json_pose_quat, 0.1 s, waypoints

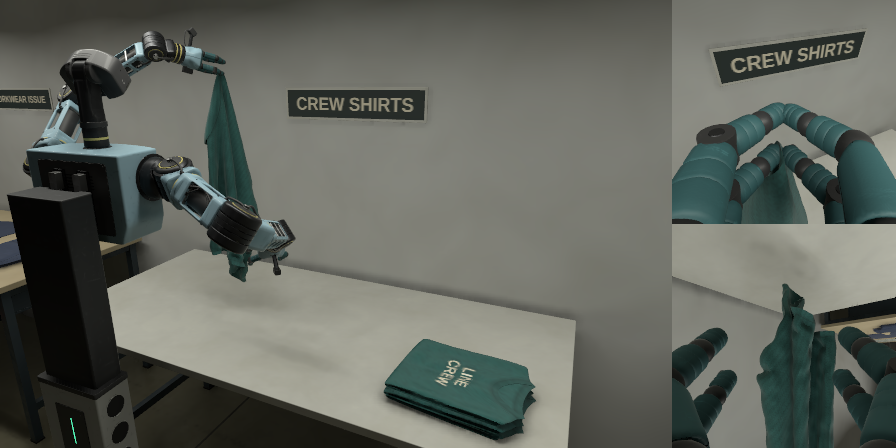R 363 -291 319, 57 61 -55, -73 68 0, 79, tips 19 -48 131, 19 47 132, -19 47 132, -19 -46 132. L 543 -48 890, 86 -43 -27, -45 -89 -1, 0, tips 19 4 131, 19 -4 133, -19 -8 133, -19 5 132. Base. Camera -858 -1077 865, 87 38 -30, 40 -92 -2
{"right": {"position": [0.363, -0.291, 0.319], "rotation": [0.434, -0.352, 0.807, 0.190], "gripper": 0.079, "thumb": [0.019, -0.048, 0.131], "index": [0.019, 0.047, 0.132], "middle": [-0.019, 0.047, 0.132], "ring": [-0.019, -0.046, 0.132]}, "left": {"position": [0.543, -0.048, 0.890], "rotation": [0.137, 0.776, -0.186, 0.587], "gripper": 0.000, "thumb": [0.019, 0.004, 0.131], "index": [0.019, -0.004, 0.133], "middle": [-0.019, -0.008, 0.133], "ring": [-0.019, 0.005, 0.132]}, "base": [0.000, 0.000, 0.000]}

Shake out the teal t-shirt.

{"right": {"position": [0.373, -0.259, 0.312], "rotation": [0.455, -0.329, 0.807, 0.183], "gripper": 0.081, "thumb": [0.019, -0.049, 0.131], "index": [0.019, 0.049, 0.131], "middle": [-0.019, 0.049, 0.131], "ring": [-0.019, -0.048, 0.131]}, "left": {"position": [0.553, -0.047, 0.888], "rotation": [0.127, 0.775, -0.175, 0.593], "thumb": [0.019, -0.022, 0.113], "index": [0.019, 0.036, 0.099], "middle": [-0.019, 0.035, 0.098], "ring": [-0.019, -0.036, 0.099]}}
